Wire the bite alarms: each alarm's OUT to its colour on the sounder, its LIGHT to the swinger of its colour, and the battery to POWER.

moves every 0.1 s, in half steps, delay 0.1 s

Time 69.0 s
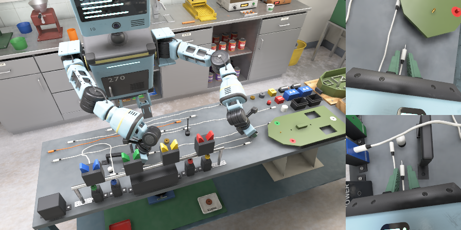C544 R440735411441579482471500596020e407667454 L599736460558579521534500406018e556662518

hold
hold
R500502500502500501480 L500502500500500500482
hold
R500502500500500500500
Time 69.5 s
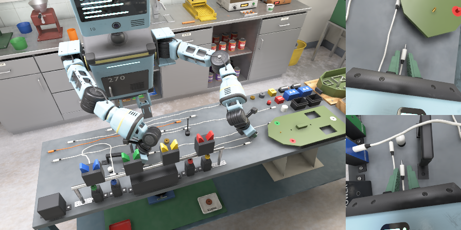C544 R440735411441579482471500596012e407668454 L599737460558579521534500406012e556662518

hold
R500498500 L501498498
R500476500500498500500 L501472498500504500500
R501446498500494500500 L500440500500510500500
R500418500500492500500 L499412502500514500500
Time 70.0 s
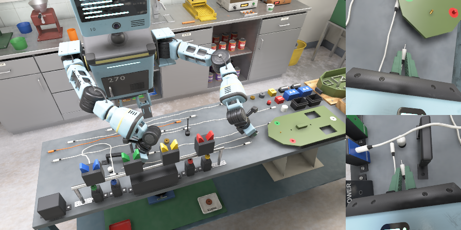C544 R440734411441579482471500596010e406666454 L599735460558579520533500406009e557661519

R501404504500490500500 L498398506500516500500
R502398509500488500500 L495392509500518500500
R497402516500486500500 L489396516500520500500
R483410528502482501500e459412498 L474408526502520499500e515460561
R466416536502478501500e448396506 L455416533502522499500e513462562
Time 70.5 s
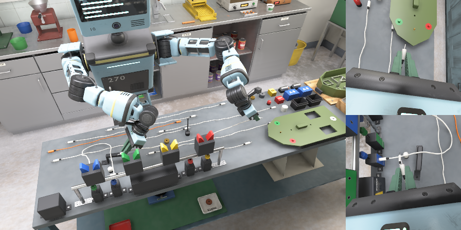C544 R440707414444579474459500591010e400649451 L597706462561579509516499401009e562650531

R446428536500482500500e432406505 L435428531500520500500
R430438532502484501500e413430499 L421438527500516500500
R420444524502486501500e408440502 L413444520502512501500
R417446519502488501500e405450505 L409446517502512501500
R415448521502488501500e401456510 L407450518502512501500
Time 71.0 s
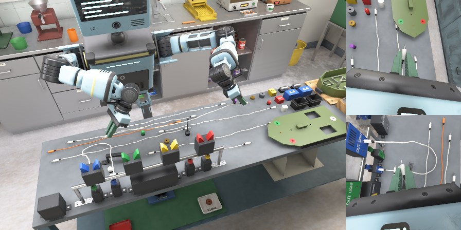C544 R423688422449578465444500583010e380626452 L578688469562579499499500400009e564642544

R416448523500488500500 L407450519499512502500
R417448521500488500500 L405450518499512502500
R415448519502488501500 L404450515502512501500
R418452517502488501500 L401454510502514501500
R423458515500486500500 L400460506502514501500
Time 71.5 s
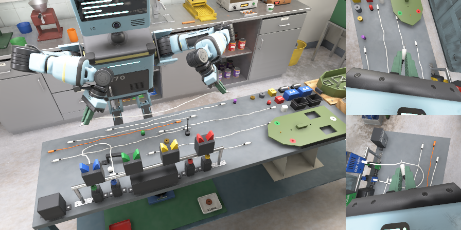C544 R402676427453579460435500576010e353617457 L556675474562578492488500401009e562635544

R428466510499486502500 L396468501500514500500e470454462
R434476506499486502500 L394476492499514502500
R440488499502484501500 L392488483501516502500
R448496493502482501500 L390498476502518501500
R455502489500484500500 L392504470500518500500e445468432
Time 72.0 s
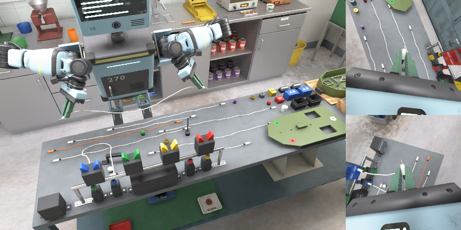C544 R383668430459579454425500566010e330617465 L528667473560579484474500403009e553625532

R460506488500484500500 L394508469499516502500e439470432
R460508488500484500500 L396508470499516502500e436476433
R460508488500482500500e445544515 L394508469500518500500e432480434
R462510487500482500500e446554513 L395510467500518500500e429486437
R465510485500482500500e451548517 L396510465499518502500e425490443
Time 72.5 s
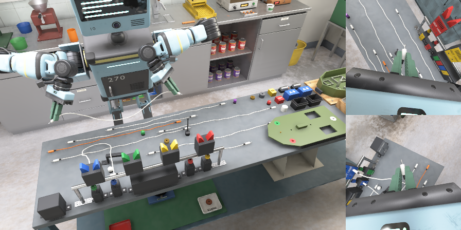C544 R371669426468579448415500552010e314626470 L497669464556578474458500409009e537617514

R477514485501480502500 L397510459497522503500e428494447
R494522484503476505500 L401512452495526503500
R523536480503472509500 L411518442492530506500
R549548477504468514500 L421520435489532509500
R572552475504466516500 L439520432488534511500
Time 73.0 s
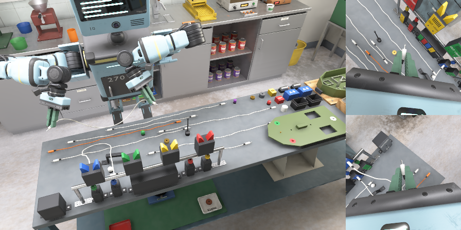C544 R370676421476579443406494532010e307634471 L471673452546579459439495421009e518617500

R585554475504466516500 L451520431488534513500
R590554477502468515500 L460518432488532513500
R590554477501468517500e582494449 L462518432488532513500
R590554477501468517500e587498453 L463518433487532515500
R589556474499468516500e586508456 L463520435489532516500
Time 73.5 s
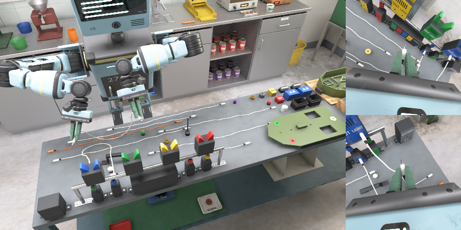C544 R393690415481577438403478502010e325633458 L458678434522577441420480444009e516625494

R582562468498470514500e578516462 L465522435492532514500
R570568460499472512500e568526468 L466522438492530514500
R549574448499476510500 L473524444493524510500
R526578439498482506500 L479526452496518507500
R507578433498488501500 L484526464499512504500e491518489
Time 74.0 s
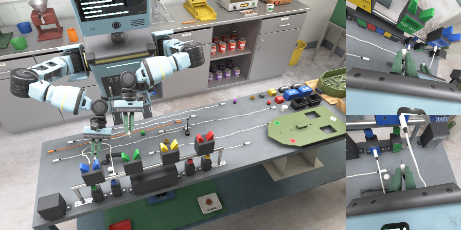C544 R411709404487574434408466479010e346638448 L449684418497574433412467467009e518635490

R494574434498492499500 L487524473499508502500
R491560445500494500500 L491520481500506500500
R491544460500496500500 L494516484500504500500
R494522477
hold
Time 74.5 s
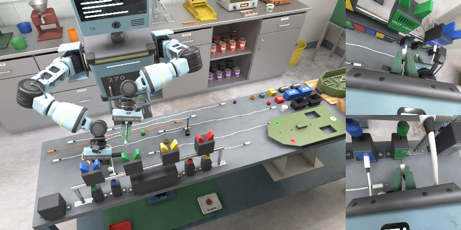C544 R411725390491574433410465473010e349649445 L446690411492574434410466473009e516639487

hold
R498498499500500500500
hold
hold
R502500492
R505500485 L500500500
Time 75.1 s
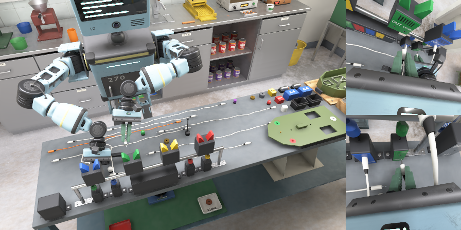C544 R410725389492574433410465473010e348650445 L446690412492574434410466473009e516640487

R506500485
R506500487
R504500487
R503500488
R502500492
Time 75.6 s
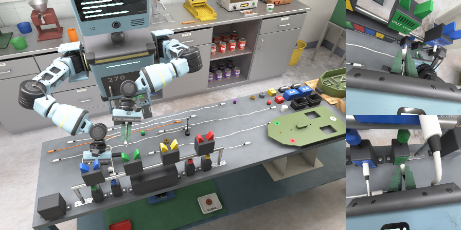C544 R412725386492574433410465473010e350651444 L446690412492574434410466473009e516640487

hold
hold
R501498488
R503498482
R504500480
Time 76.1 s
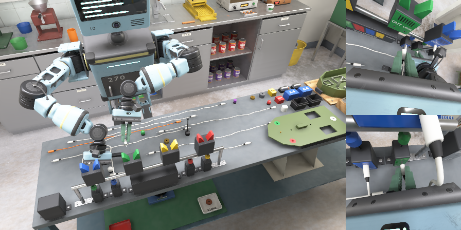C544 R412725385492574433410466473010e351651444 L446690412492574434410466473009e516640487

R504500478
R505500474
R506500473
hold
hold
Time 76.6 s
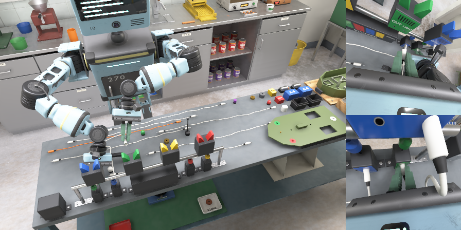C544 R412725383491575434410466473010e352651444 L445689412492574433410466473009e515640487

hold
hold
R501500488
R499500498494498498511
R498502499
